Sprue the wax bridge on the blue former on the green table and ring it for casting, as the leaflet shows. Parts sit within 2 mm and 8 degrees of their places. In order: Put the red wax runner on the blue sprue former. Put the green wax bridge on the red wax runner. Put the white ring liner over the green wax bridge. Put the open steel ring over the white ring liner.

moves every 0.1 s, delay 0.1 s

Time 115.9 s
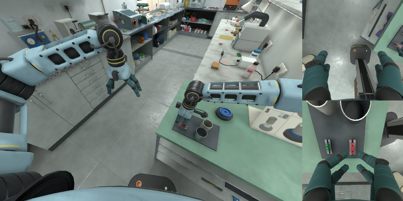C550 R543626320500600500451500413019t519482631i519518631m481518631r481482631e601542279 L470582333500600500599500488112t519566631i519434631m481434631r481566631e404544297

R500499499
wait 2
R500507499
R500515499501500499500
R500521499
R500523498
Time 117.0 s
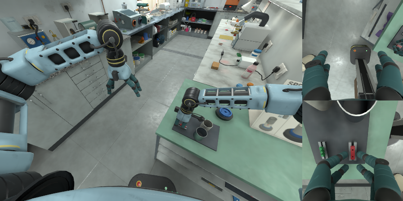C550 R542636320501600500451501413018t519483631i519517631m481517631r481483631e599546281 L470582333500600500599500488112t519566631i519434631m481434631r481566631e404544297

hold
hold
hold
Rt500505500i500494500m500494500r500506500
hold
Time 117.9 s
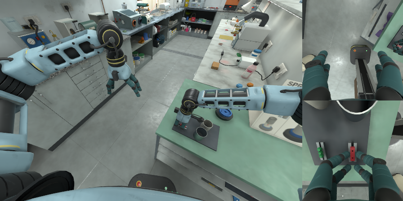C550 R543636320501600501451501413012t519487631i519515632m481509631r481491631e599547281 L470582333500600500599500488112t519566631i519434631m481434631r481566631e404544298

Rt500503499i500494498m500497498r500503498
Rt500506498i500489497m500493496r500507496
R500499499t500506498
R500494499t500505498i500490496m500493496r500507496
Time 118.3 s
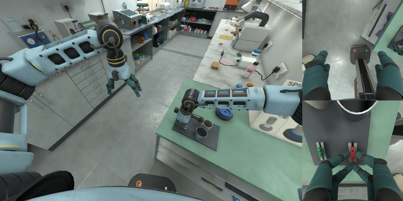C550 R542636320501600501451501413007t519489630i519511630m481506631r481494631e599546281 L470582333500600500599500488112t519566631i519434631m481434631r481566631e404544297

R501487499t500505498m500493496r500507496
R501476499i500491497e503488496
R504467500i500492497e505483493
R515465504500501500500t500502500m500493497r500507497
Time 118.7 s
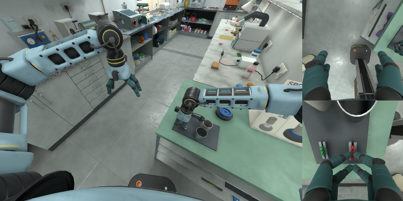C550 R543633320501600501451501413000t519492629i519506629m481506630r481494630e600545280 L470582333500600500599500488112t519566631i519434631m481434631r481566631e404544297

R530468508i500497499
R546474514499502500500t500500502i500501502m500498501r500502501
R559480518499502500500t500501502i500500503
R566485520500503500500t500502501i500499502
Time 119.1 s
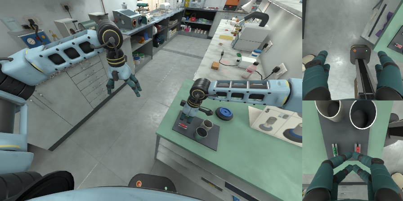C550 R552622323500600501450501414000t519492630i519506630m481507631r481493631e607540273 L470582333500600500599500488112t519566631i519434631m481434631r481566631e404544297

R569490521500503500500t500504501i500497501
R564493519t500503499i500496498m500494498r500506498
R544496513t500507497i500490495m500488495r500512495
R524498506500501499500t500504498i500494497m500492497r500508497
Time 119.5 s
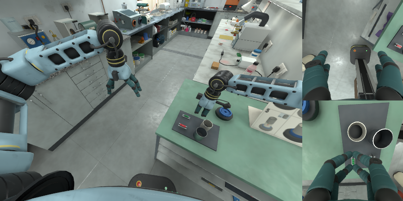C550 R573619329499600500447500415000t519493632i519506631m481506632r481494632e613542267 L470582333500600500599500488112t519566631i519434631m481434631r481566631e404544297

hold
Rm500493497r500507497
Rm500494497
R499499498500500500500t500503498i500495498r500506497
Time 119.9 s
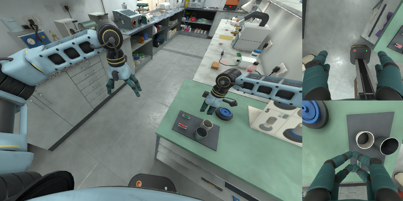C550 R577619331500600500447500415000t519494631i519506631m481506632r481494632e613542266 L470582333500600500599500488112t519566631i519434631m481434631r481566631e404544297

R495500497t500499499i500499499m500499498r500501498
R489500495t500492500i500507500m500507499r500493499
R480501493500499500500t500489500i500512500m500512500r500488500
R471502490t500490500i500512500m500511500r500489500
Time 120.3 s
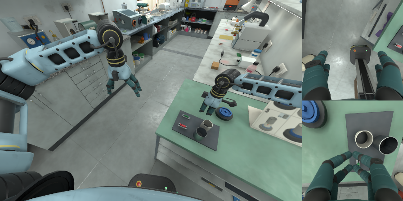C550 R574619330500600500447500415008t519487631i519511631m481511631r481489631e613542267 L470582333500600500599500488112t519566631i519434631m481434631r481566631e404544297

R460504487500498500500
R451506484t500498500
R445509481500498500500i500501500
R443512480500498500500t500501500
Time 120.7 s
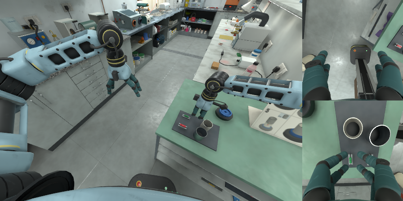C550 R560621326501600500448500414021t519481631i519519631m481518631r481482631e609542271 L470582333500600500599500488112t519566631i519434631m481434631r481566631e404544297

R447514481500498501500e476499523
R454516484500498501500m500499500e478503521
R467516488e481503517
R479515491e487506512
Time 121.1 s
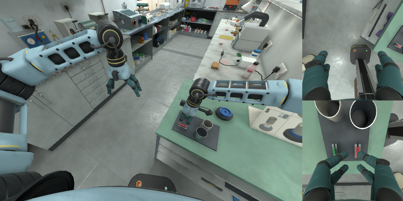C550 R545626321501600500450500413020t519482631i519518631m481518631r481482631e602542278 L470582333500600500599500488112t519566631i519434631m481434631r481566631e404544297

R490511494
R496506497
Rr500501500
hold
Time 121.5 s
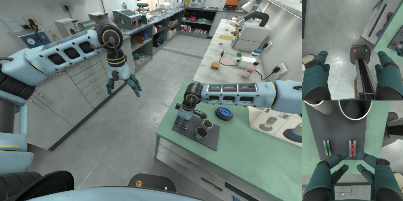C550 R542629320500600500450500413020t519482631i519518631m481518631r481482631e601543280 L470582333500600500599500488112t519566631i519434631m481434631r481566631e404544297

hold
R500506499
R500513499
R500518499
R500518499
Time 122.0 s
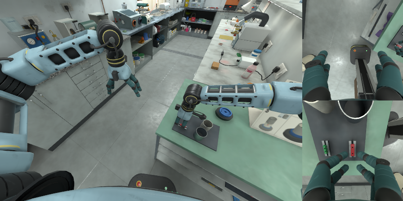C550 R542632320500600500450500413020t519482631i519518631m481518631r481482631e600545280 L470582333500600500599500488112t519566631i519434631m481434631r481566631e404544297

R501515499
R501512499i500499500
R500508499t500503499i500494498m500494498r500506498
R500505499t500499500i500499500m500499500r500501500
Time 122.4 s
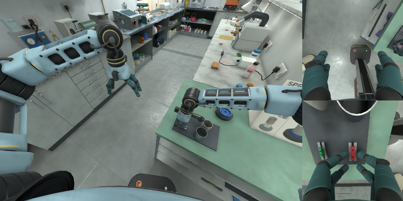C550 R543636320500600500450500413018t519483631i519517631m481517631r481483631e599547281 L470582333500600500599500488112t519566631i519434631m481434631r481566631e404544297

Rt500503499i500496499m500495499r500505499
Rt500500501i500501501m500502501r500498501
hold
Rt500503501i500497501m500497501r500503501
Rt500505500
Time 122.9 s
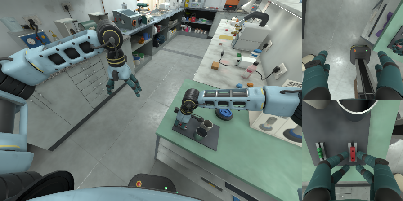C550 R543637320500600500450500413015t519484631i519516631m481515631r481485631e599547281 L470582333500600500599500488112t519566631i519434631m481434631r481566631e404544297

Rt500506500i500498500m500495500r500505500
Rt500500499i500501500m500495500r500505500
Rm500495500r500505500
Rm500495500r500505500
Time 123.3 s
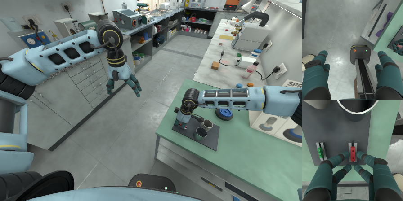C550 R543637320500600500450500413014t519486631i519516632m481509631r481491631e599547281 L470582333500600500599500488112t519566631i519434631m481434631r481566631e404544297

Rm500495500r500505500
Rt500503499i500494498m500496498r500504498
Rt500506498i500490496m500493496r500507496
hold
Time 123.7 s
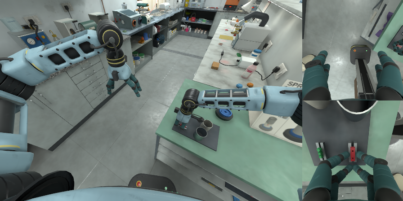C550 R543637320500600500450500413010t519487630i519513631m481506631r481494631e599547281 L470582333500600500599500488112t519566631i519434631m481434631r481566631e404544297

hold
Rt500504499i500493498m500493497r500507497
Rm500492496r500508496
hold
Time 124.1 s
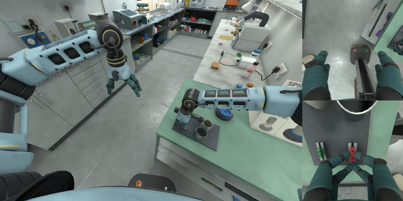C550 R543637320500600500450500413006t519489630i519511630m481506630r481494630e599547281 L470582333500600500599500488112t519566631i519434631m481434631r481566631e404544298

Rt500504499
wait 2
R500495499
R500487499
R501476499
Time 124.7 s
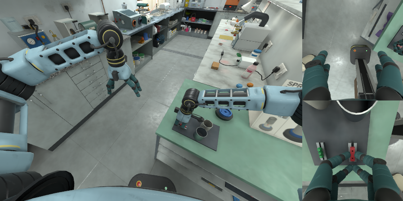C550 R543636320500600500450500413006t519489630i519511630m481506630r481494630e599547281 L470582333500600500599500488112t519566631i519434631m481434631r481566631e404544297

R504467500
R516465504
R530467509500501500500
R546474514
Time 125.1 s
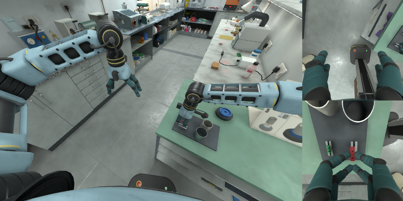C550 R546625321500600500450500413006t519489630i519511630m481506630r481494630e604543277 L470582333500600500599500488112t519566631i519434631m481434631r481566631e404544297

R558480518500502499500
R565486520501502499500e522498476
R569490521501503499500e519500478
R570493521501503499500e516502481
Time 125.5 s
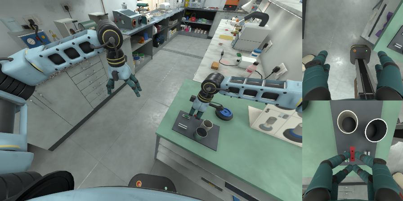C550 R565620327500600501448501414006t519489630i519511630m481506630r481494630e611542269 L470582333500600500599500488112t519566631i519434631m481434631r481566631e404544297

R570496521500503499500e512505486
R571498521500503499500e509507490
R571501521e506507493
R571503522501503499500
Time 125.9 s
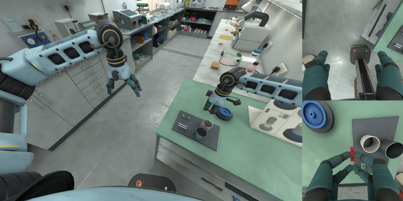C550 R588619334500600500446500416006t519489630i519511630m481506630r481494630e614544265 L470582333500600500599500488112t519566631i519434631m481434631r481566631e404544297

R569505521501503498500t500505498
R565507520501503498500
R558509518
R545512513
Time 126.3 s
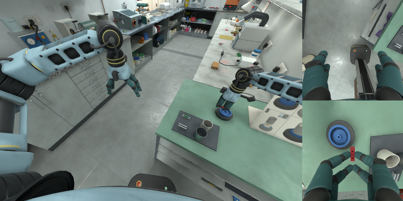C550 R608621341500600501443501418006t519489630i519511630m481506630r481494630e614547266 L470582333500600500599500488112t519566631i519434631m481434631r481566631e404544297

R531512509501501498500
R517509505
R507505502
hold
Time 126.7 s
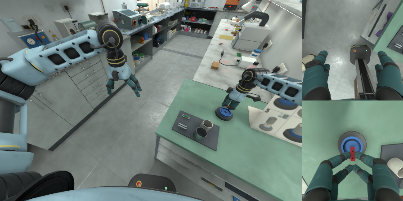C550 R617624343501600501443501418006t519489630i519511630m481506630r481494630e612550268 L470582333500600500599500488112t519566631i519434631m481434631r481566631e404544297

hold
R499500499501500500500
hold
hold
R499503499
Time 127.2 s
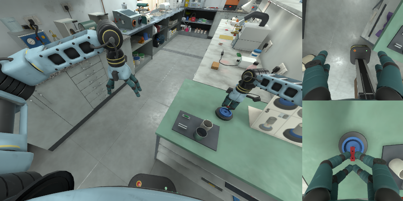C550 R617625344501600502443502418006t519489630i519511630m481506630r481494630e613550268 L470582333500600500599500488112t519566631i519434631m481434631r481566631e404544297

R499506499499500501500
R499509499
R499509499
R499507499
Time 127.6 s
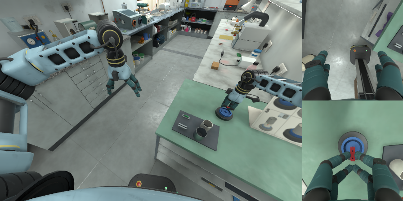C550 R617627344500600501443501418006t519489630i519511630m481506630r481494630e612551269 L470582333500600500599500488112t519566631i519434631m481434631r481566631e404544297

R499506499
R499504499
R499503499
R499502499
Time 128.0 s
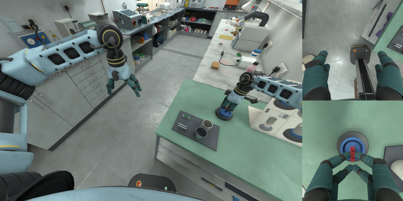C550 R617629344500600501443501418006t519489630i519511630m481506630r481494630e612552270 L470582333500600500599500488112t519566631i519434631m481434631r481566631e404544297

hold
hold
hold
hold
hold
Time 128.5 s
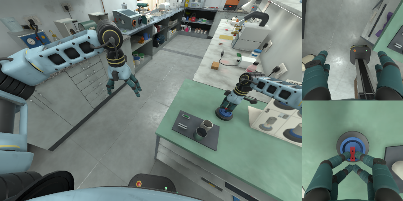C550 R617630344500600501443501418006t519489630i519511630m481506630r481494630e612552270 L470582333500600500599500488112t519566631i519434631m481434631r481566631e404544297

hold
R499499498
hold
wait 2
R499501499
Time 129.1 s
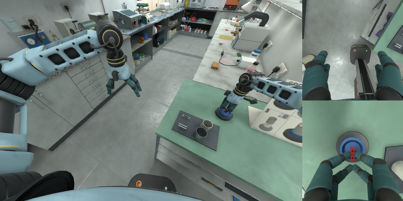C550 R616630344500600501443501418006t519489630i519511630m481506630r481494630e612552269 L470582333500600500599500488112t519566631i519434631m481434631r481566631e404544297

R499503499
R499504499
R500503499t500503499i500494498m500494498r500506498
R500502499t500501499i500498499m500498499r500502499
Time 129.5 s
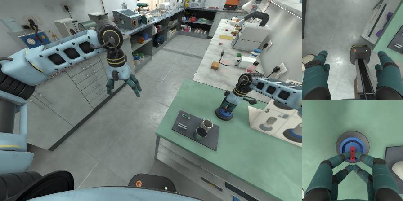C550 R616631344500600501443501418006t519489630i519511630m481506630r481494630e612553270 L470582333500600500599500488112t519566631i519434631m481434631r481566631e404544297

Rt500499500i500501500m500501500r500499500
Rt500497500i500503500m500503500r500497500
Rt500496500i500504500m500504500r500496500
hold
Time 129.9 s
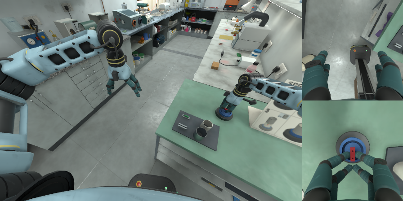C550 R617631344500600501443501418011t519486630i519514630m481509630r481491630e611553270 L470582333500600500599500488112t519566631i519434631m481434631r481566631e404544297

Rt500499500m500507500r500493500
Rt500499500
R499498498t500498501i500502500m500506500r500494500
R499493498
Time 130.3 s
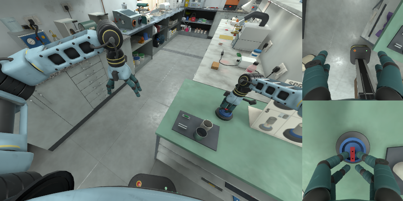C550 R617631344500600501443501418015t519485630i519516630m481514631r481486631e611553270 L470582333500600500599500488112t519566631i519434631m481434631r481566631e404544297

R498487498t500498501i500502501m500503501
R495479498r500498501
R488473498
R473473497500499500500
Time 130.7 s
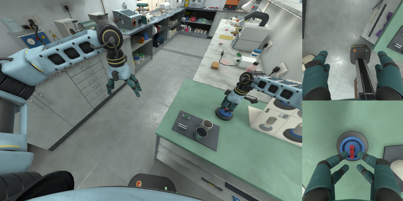C550 R615626343501600501443501418019t519482631i519518631m481518631r481482631e612550268 L470582333500600500599500488112t519566631i519434631m481434631r481566631e404544297

R457478495e499486500
R444486494499497500500e496487502
R436493493499497500500e493489506
R431499492499497501500e490493511
